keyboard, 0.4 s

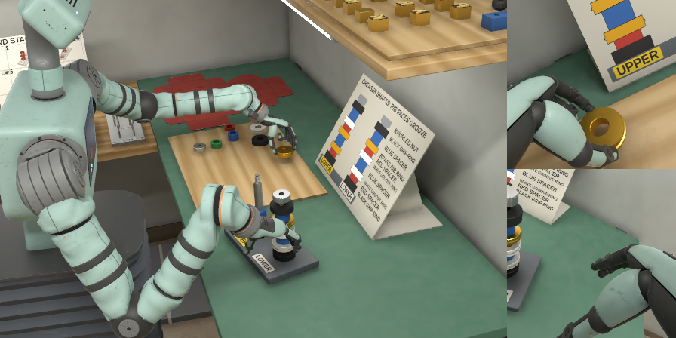R -12 798 1095, -5 94 34, 99 0 14, 81, tips 13 -10 103, 18 89 104, 3 90 105. L 39 915 1747, 14 93 -35, -93 0 -38, 29, tips 12 -11 104, 13 -68 106, 6 -36 55. Base. Camera 1765, -3 49 87, 100 6 0

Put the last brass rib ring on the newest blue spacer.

L> d12 r45 s71 x15 middle 0 0 -1
